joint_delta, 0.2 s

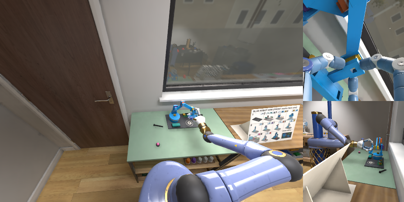R joints 87 77 50 114 121 44 -146, 592 -270 972, 100 0 -6, 3 -86 51, 29, tips 0 -24 132, 18 10 131, -20 11 132. Torso joints 591. Base. Camera 24 144 1623, 75 -6 -66, -8 -100 0

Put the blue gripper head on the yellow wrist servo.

R498503501496498502501485t500510494i493495497m512492492 B500500500
